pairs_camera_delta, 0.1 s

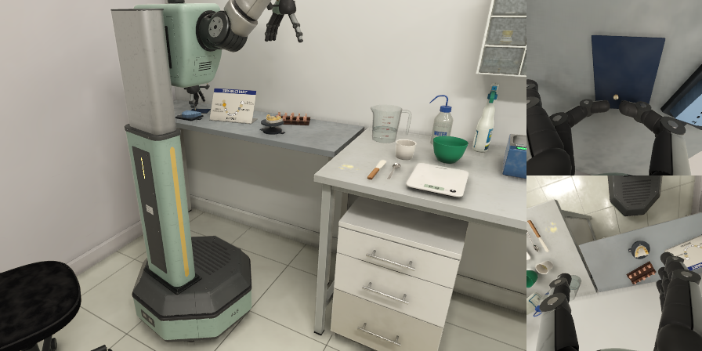R 85 -543 1484, 2 91 41, -75 -25 61, 126, tips 0 -75 145, 23 74 147, 0 74 147, -23 74 147. L -394 -399 2185, 2 89 46, -16 45 -88, 12, tips 0 16 129, 23 -102 129, 0 -14 130, -23 -102 129. Base. Camera 1350, -1 -91 -41

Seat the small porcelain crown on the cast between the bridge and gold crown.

R: position x=+0 y=+0 z=+0 | L: position x=+0 y=+5 z=+1 grip=-1 thumb thumb_x=+0 thumb_y=+0 thumb_z=+0 index index_x=+0 index_y=+0 index_z=+0 middle middle_x=+0 middle_y=+0 middle_z=+0 ring ring_x=+0 ring_y=+0 ring_z=+0 | base forward=+0 left=+0 turn_left=+0.0
